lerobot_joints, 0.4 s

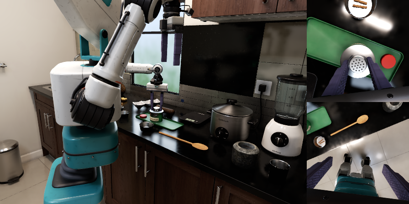R joints 154 -5 -119 59 -21 103 -126, 371 30 432, 0 0 -100, 0 -100 0, 128. L joints 96 70 -95 95 -88 90 -95, 452 421 87, 0 0 -100, -87 49 1, 46. Torso joints 390. Base. Camera 45 -776 511, 29 91 -29, 95 -30 2
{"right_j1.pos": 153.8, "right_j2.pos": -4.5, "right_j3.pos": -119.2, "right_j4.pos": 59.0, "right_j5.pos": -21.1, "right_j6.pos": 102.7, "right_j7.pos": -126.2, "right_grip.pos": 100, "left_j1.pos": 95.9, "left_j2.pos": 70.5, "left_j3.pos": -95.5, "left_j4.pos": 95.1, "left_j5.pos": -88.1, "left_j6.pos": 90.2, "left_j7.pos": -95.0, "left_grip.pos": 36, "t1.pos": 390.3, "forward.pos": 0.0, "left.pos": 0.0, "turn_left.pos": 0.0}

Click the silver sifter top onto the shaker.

{"right_j1.pos": 153.7, "right_j2.pos": -4.6, "right_j3.pos": -119.2, "right_j4.pos": 59.0, "right_j5.pos": -21.1, "right_j6.pos": 102.7, "right_j7.pos": -126.2, "right_grip.pos": 100, "left_j1.pos": 94.1, "left_j2.pos": 70.4, "left_j3.pos": -96.1, "left_j4.pos": 95.0, "left_j5.pos": -88.9, "left_j6.pos": 88.0, "left_j7.pos": -95.0, "left_grip.pos": 29, "t1.pos": 390.4, "forward.pos": 0.1, "left.pos": 0.0, "turn_left.pos": 0.0}
